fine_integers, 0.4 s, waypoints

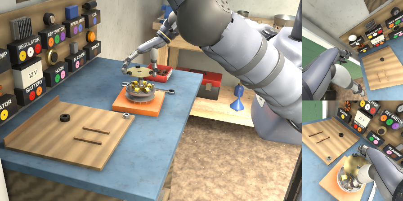R 499 -146 136, -3 25 -97, 98 21 3, 95, tips -1 14 125, 21 126 110, 4 121 122, -14 121 116, -30 123 86. L 579 119 444, 0 0 -100, -100 -9 0, 96, tips 15 12 123, 21 -106 124, 4 -106 125, -13 -107 122, -28 -104 102. Base. Camera 330 877 570, 12 -88 -46, -98 -17 6
49933,-14588,13578,-18464,-22998,-2678,9488,-114,1401,12497,2099,12630,11035,420,12148,12196,-1437,12114,11600,-2984,12257,8647,57910,11867,44354,23158,-21184,-1,9600,1507,1198,12309,2111,-10565,12424,396,-10618,12530,-1255,-10691,12154,-2815,-10437,10222,0,0,0

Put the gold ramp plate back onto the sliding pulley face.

49322,-15069,12899,-18423,-23012,-2602,7988,-86,3868,12318,2106,12672,10989,408,10795,12603,-1242,10646,12187,-3021,12229,8663,57947,11920,44334,23162,-21185,0,9600,1504,1196,12309,2112,-10564,12424,395,-10617,12530,-1257,-10692,12154,-2816,-10436,10223,-3,1,-1
